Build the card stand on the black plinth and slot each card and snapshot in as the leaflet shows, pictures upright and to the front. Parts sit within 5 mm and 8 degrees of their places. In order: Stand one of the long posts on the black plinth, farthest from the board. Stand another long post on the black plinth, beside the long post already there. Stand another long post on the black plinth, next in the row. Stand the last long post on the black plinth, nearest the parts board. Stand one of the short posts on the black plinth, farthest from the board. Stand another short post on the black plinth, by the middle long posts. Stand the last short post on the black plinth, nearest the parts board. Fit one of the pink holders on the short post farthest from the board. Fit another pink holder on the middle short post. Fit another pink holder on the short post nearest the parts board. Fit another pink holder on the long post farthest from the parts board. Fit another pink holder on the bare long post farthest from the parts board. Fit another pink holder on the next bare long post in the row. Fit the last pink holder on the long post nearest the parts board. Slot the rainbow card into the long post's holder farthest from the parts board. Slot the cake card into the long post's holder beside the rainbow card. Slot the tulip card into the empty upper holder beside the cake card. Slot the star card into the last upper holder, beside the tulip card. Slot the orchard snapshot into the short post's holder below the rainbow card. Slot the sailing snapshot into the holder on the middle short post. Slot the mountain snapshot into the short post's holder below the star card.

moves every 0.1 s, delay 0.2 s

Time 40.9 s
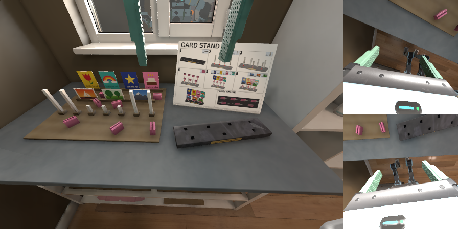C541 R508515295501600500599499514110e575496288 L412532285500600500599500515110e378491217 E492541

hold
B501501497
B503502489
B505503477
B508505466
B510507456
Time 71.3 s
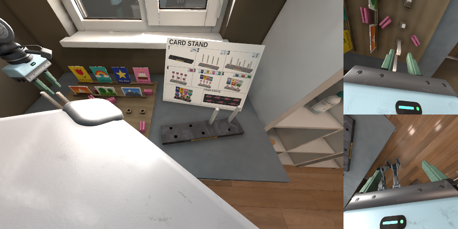C554 R593553236500600501578500437110e623524171 L380584343500600500496500400035e360535268 E538554

hold
hold
L500506502500500501500
L499512503
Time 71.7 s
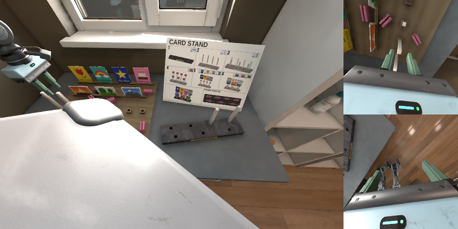C554 R593553236500600500578500437110e623524171 L379585343500600500495500400035e360535268 E538554

L499517503
L499519501
L500518500
L500515500
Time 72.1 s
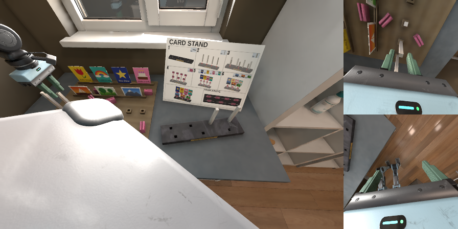C554 R593553236500600500578500437110e623524171 L379590344500600500495500400035e360536268 E538554

L500510500
L500506500
L500503500
hold
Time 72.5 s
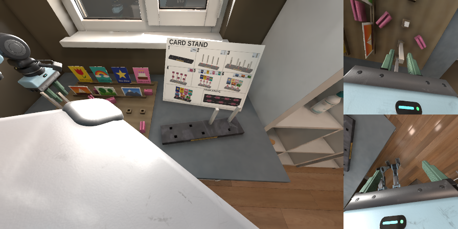C554 R593553236500600500578500437110e623524171 L379596344500600500495500400035e360536269 E538554

hold
L500500500500500500466
hold
hold
hold
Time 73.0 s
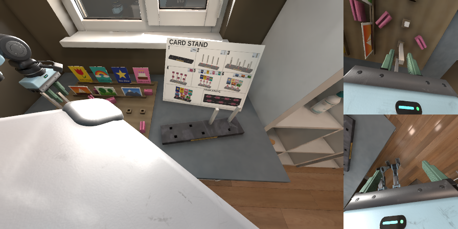C554 R593553236500600500578500437110e623524171 L379597344500600500495500400029e360536269 E538554

hold
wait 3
L500492500e500502500
L501483500e500501500
L504477499e500498499
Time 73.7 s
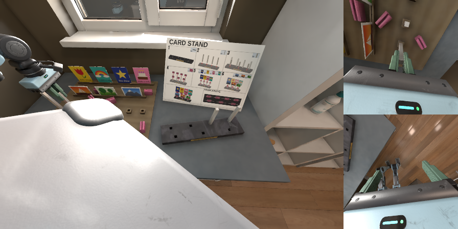C554 R593553236500600500578500437110e623524171 L379597344500600500495500400012e360536269 E538554

L510474498e500497500
L523471495499499500500e501495505
L535470494499498500500e501496508
L543474492e502497512
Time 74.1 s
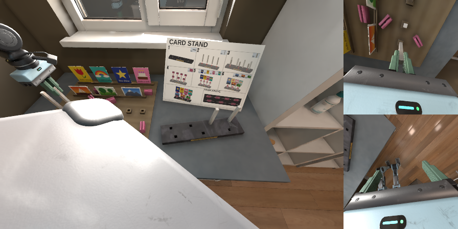C554 R593553236501600500578500437110e623524171 L382586343500600500496500400012e361535269 E538554

L548477491500499500500e503491514
L550480491500498500500e504486517
L551483491e506491524
L552487491499498499500e507498529
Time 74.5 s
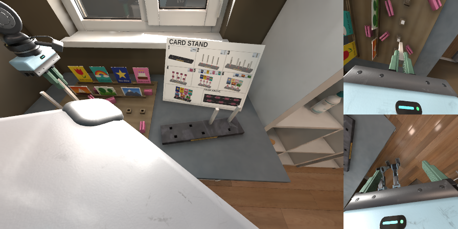C554 R593552236500600500578500437110e623524171 L401574340499600500498500400012e362531275 E538554

L553489491e510501535
L553491491500498500500e513504540
L553493491500498500500e517508545
L553495491
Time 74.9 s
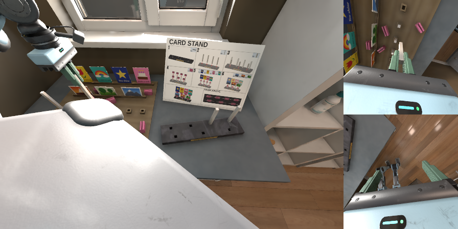C554 R593553236501600500578500437110e623524171 L421569336499600500501500400012e365531285 E538554

L554496491500498499500
L554499490500498500500
L554500491499498500500
L554502491
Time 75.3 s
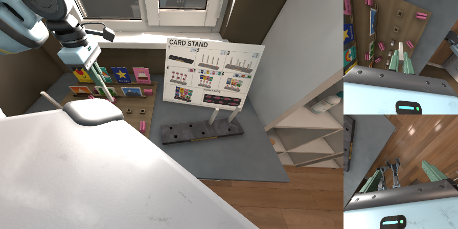C554 R593553236501600500578500437110e623524171 L444567331500600500503500400012e375535306 E538554

L553503491500498500500e551510543
L553505491e553508537
L554507490500498499500e553501530
L554509490500498499500e550491523
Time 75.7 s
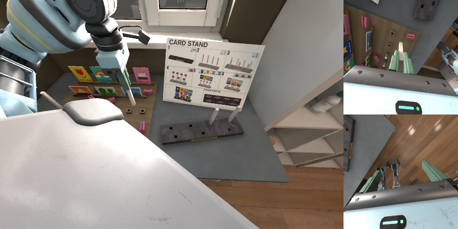C554 R593553236501600500578500437110e623524171 L468568327499600500506500400012e396541328 E538554

L552510491e549489518
L552513491500498499500e549493515
L551515491e548494511
L551518492501498499500e548499508
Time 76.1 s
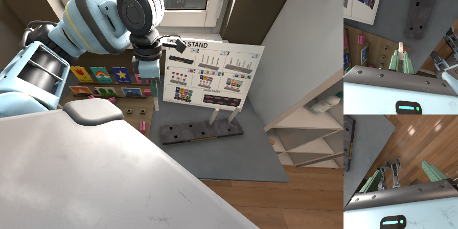C554 R593553236501600500578500437110e623524171 L491572322499600500508500400012e419539339 E538554

L549521492e549504504
L544524493500498500500
L537525495
L524523496500499499500
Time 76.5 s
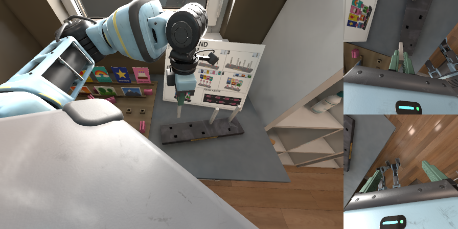C554 R593553236501600500578500437110e623524171 L513579318499600500511500401012e441538343 E538554

L513516498
L506509500
L502504501
hold
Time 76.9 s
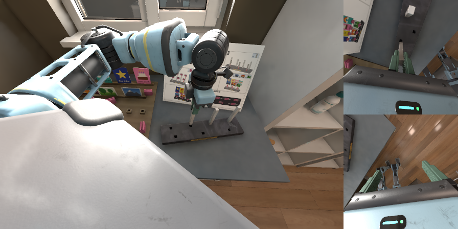C554 R593553236500600500578500437110e623524171 L525589315500600500513500401012e453543342 E538554

hold
hold
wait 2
L499504500
L499507500500499499500
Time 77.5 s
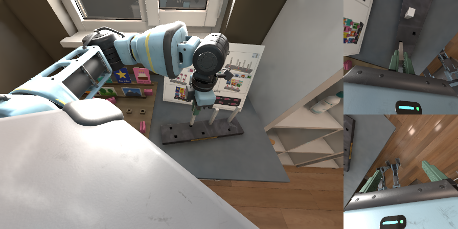C554 R593553236500600500578500437110e623524171 L525590316500600500513500401012e453544342 E538554

L499508500
L500508501500500499500
L500507501
L500506500
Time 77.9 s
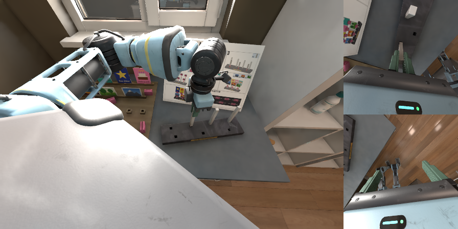C554 R593553236500600500578500437110e623524171 L525592316501600500514500401012e452545342 E538554

L500507500
L501509500
L501509500
L500508500
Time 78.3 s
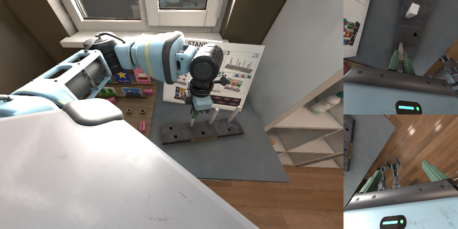C554 R593553236500600500578500437110e623524171 L525596316501600500513500401012e452547342 E538554

L500505500
hold
hold
L500501500500500500517
hold
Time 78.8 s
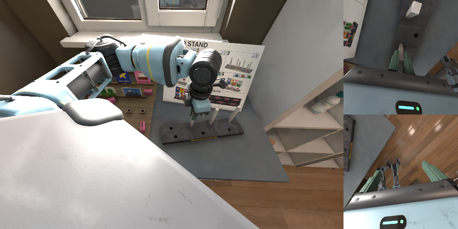C554 R593553236500600500578500437110e623524171 L525598316501600500513500401012e452548342 E538554

hold
hold
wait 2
L500493500
L500484500
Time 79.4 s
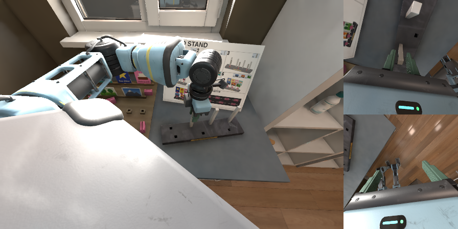C554 R593553236500600500578500437110e623524171 L525598316501600500513500401029e451548342 E538554

L500476500
L498473500e500484501
L490478501e493485501
L480483503500501500500
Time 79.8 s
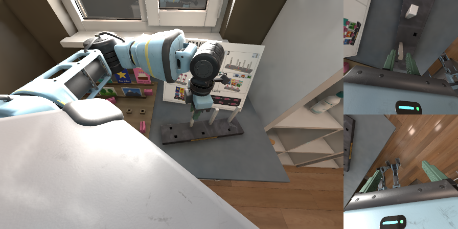C554 R593553236500600500578500437110e623524171 L525592316502600500513500401029e452546342 E538554

L467488505
L456492507499501500500
L451494508499502501500
L449495508500502501500
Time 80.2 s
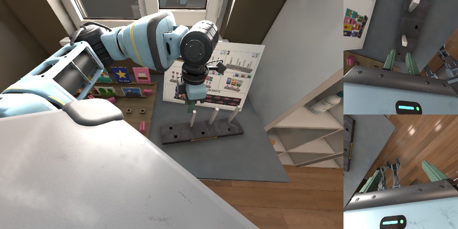C554 R593553236500600501578500437110e623524171 L514583318502600500512500401029e438541342 E538554

L448497508500502501500
L448498508
L448498509500501500500
L448498509500502500500
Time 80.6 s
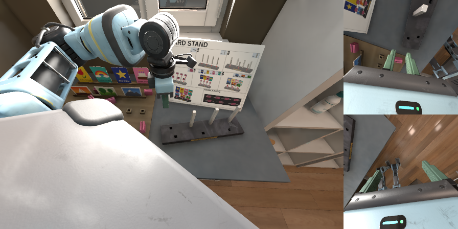C554 R593553236500600501578500437110e623524171 L494582321501600500510500400029e420541339 E538554

L448499508
L449499508499501501503
L449499508499502501500
L448499508
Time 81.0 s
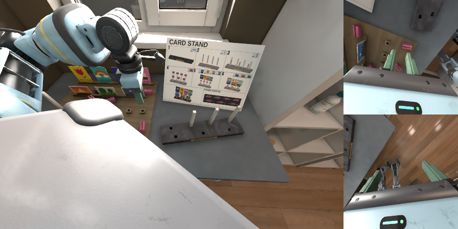C554 R593553236500600501578500437110e623524171 L472581325501600500508500400029e395540327 E538554

L448499508500501500500e461498453
L448499508500502500500
L449500508
L449500508500501501503
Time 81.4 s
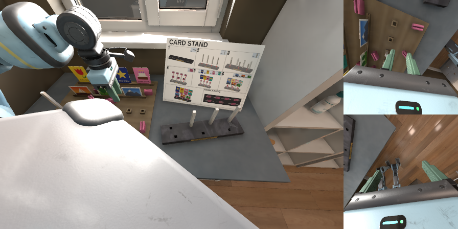C554 R593553236500600501578500437110e623524171 L449580329501600500505500400032e375538307 E538554

L448500509500502501500e482501458
L448500509e485503460
L448500509501501500500e490503465
L449500508500502500500
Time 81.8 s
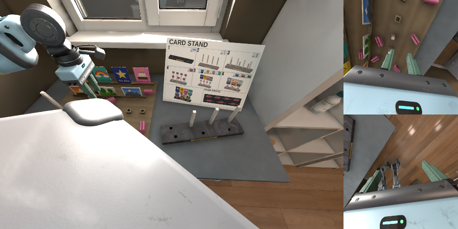C554 R593553236500600501578500437110e623524171 L426580333501600499503499400035e365538287 E538554

L449500508
L448501508500502501500
L448501509e498491482
L449502509501501500500e499490485
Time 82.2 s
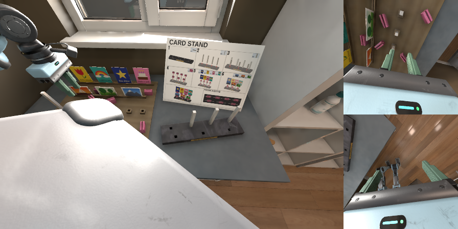C554 R593553236500600501578500437110e623524171 L404580337501600499500499400035e361539274 E538554

L449502509501502500500e499496489
L449502509
L453504508500501501500
L459506507500501501500
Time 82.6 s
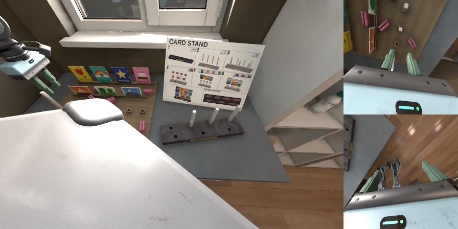C554 R593553236500600501578500437110e623524171 L381581341501600500498500400035e360536267 E538554

L472507505
L484507504501501501500
L492505502
L497502501
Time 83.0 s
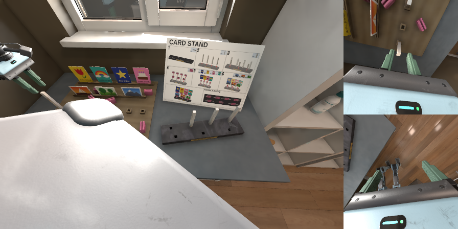C554 R593553236500600500578500437110e623524171 L363583344501600499496499400035e360535267 E538554

hold
hold
hold
L500506500499499500500
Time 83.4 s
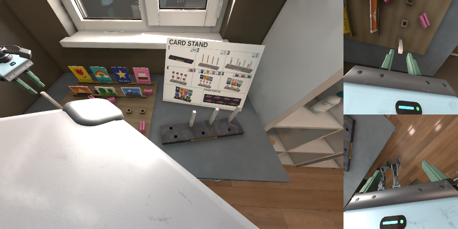C554 R593553236500600500578500437110e623524171 L361584345500600500496500400035e360535267 E538554

L500513500499498500500
L500518501e500506500
L500520500e500507500
Re499498499 L501518500e499506500
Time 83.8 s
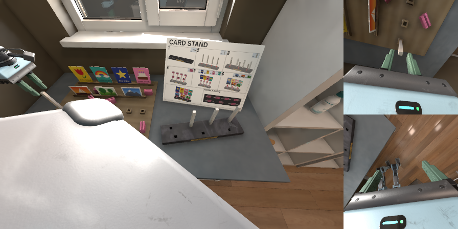C554 R593553236500600500578500437110e623524171 L361588345500600499497499400035e360536268 E538554

L500515500
L500511501
L500507500
L500503500
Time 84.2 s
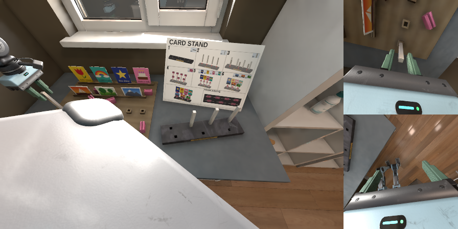C554 R593553236500600500578500437110e623523171 L361596345500600499497499400035e360538268 E538554

hold
hold
L500500500500500500466
hold
hold
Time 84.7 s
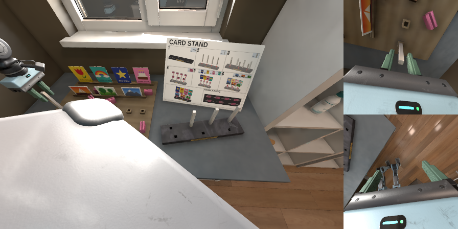C554 R593553236500600500578500437110e623523171 L361597345500600499497499400034e360538268 E538554

hold
hold
hold
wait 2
L500492500
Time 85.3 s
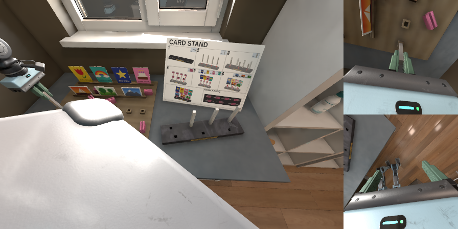C554 R593553236500600500578500437110e623523171 L361597345500600499497499400012e360538268 E538554

L501484500
L503479500
L508477501
L522476502500499500500e501496505
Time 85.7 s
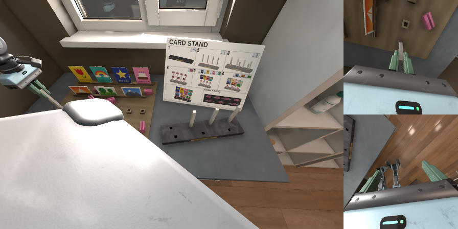C554 R593553236500600500578500437110e623523171 L361592345500600500497500400012e360537268 E538554

L535477503e501498508
L544480502500498500500e501499509
L548483500e501499510
L550487498499499500500e502499514
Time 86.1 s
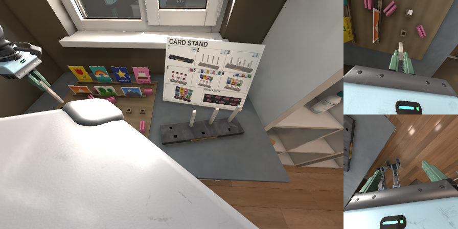C554 R593552236501600501578500437110e623524171 L372582346499600500499500400012e361536269 E538554

L551489497499498500500e503499517
L552491496e504498519
L552493494500499499500e504500519
L551494493500498499500e506501523
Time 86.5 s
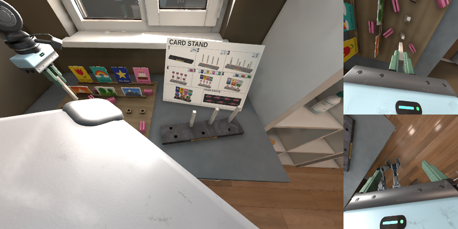C554 R593553236500600500578500437110e623523171 L395576345499600500502500400012e361535275 E538554

L551495493e508500527
L552497492500499500500e510502531
L552498491500498500500
L551499490
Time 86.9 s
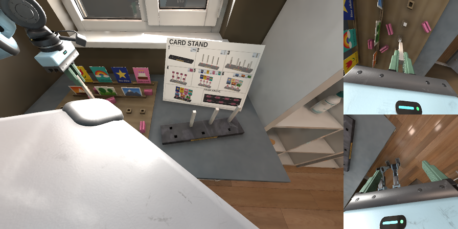C554 R593553236501600500578500437110e623523171 L420574341499600500504500400012e365535289 E538554

L551501489499499500500
L551502489500498500500
L551502488
L550503487500498499500
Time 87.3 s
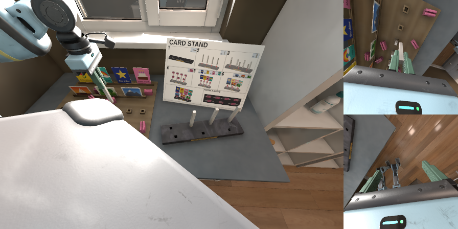C554 R593553236501600500578500437110e623524171 L440574336499600500506500400012e371536301 E538554

L550505486
L550506485500499500500
L550507484500498500500
L549508484e546505533
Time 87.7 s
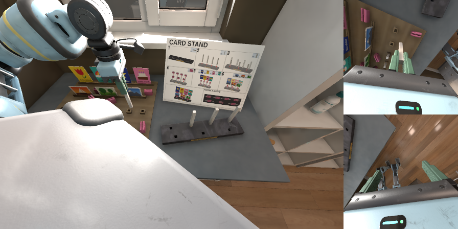C554 R593553236501600500578500437110e623523171 L462576330500600500508500400012e385539319 E538554

L549510483500499499500e549506529
L548511482500498499500e552508525
L545514481500498500500e553508520
L541516482
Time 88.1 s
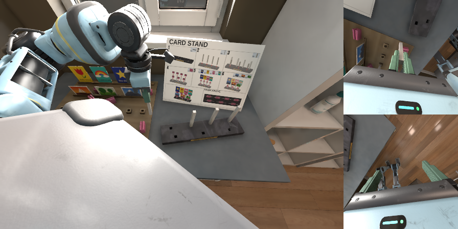C554 R593552236500600500578500437110e623523171 L486580321500600500511500401012e412543337 E538554

L535517483500499499500
L524515487500499499500
L513512492
L505508497
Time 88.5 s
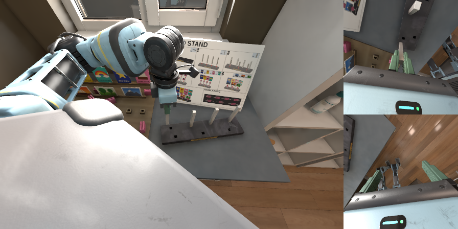C554 R593553236500600500578500437110e623523171 L500587314500600500513500401012e427546341 E538554

L501503499
hold
hold
hold
hold
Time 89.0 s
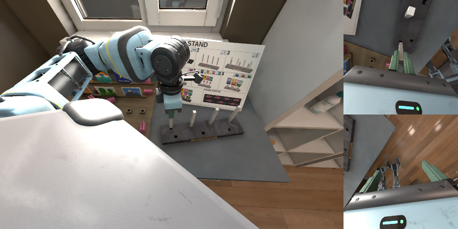C554 R593553236500600500578500437110e623523171 L502590312500600500513500401012e432549341 E538554

hold
L500503501500500499500
L500507501
L500508500500501499500
L500507500
L500507500
L500507500
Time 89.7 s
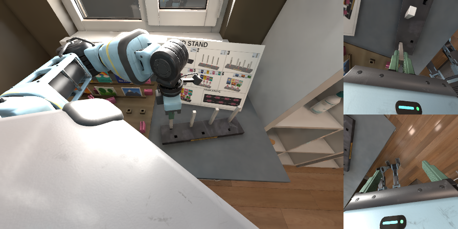C554 R593553236500600500578500437110e623523171 L502592313502600500512500401012e430550341 E538554

L500508500
L500509500
L500509500
L500508500
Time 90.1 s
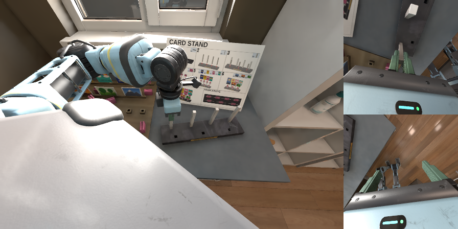C554 R593553236500600500578500437110e623523171 L502595313501600500512500401012e430551341 E538554

hold
hold
L500501500500500500517
hold
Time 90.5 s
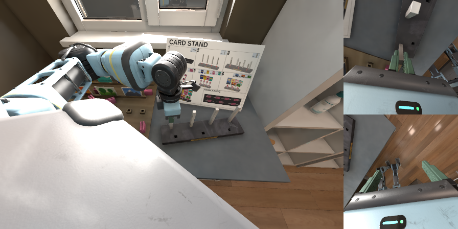C554 R593553236500600500578500437110e623523171 L502598313502600500512500401012e430553341 E538554

hold
hold
hold
hold
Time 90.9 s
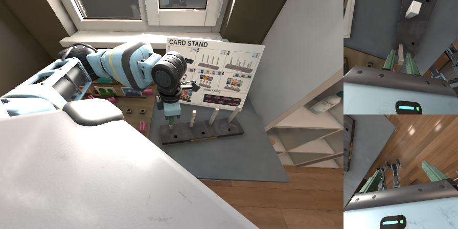C554 R593553236500600500578500437110e623523171 L502598313502600500512500401029e430553341 E538554

L500493500
L500484500
L500476500
L498474501
L493478506500500499500
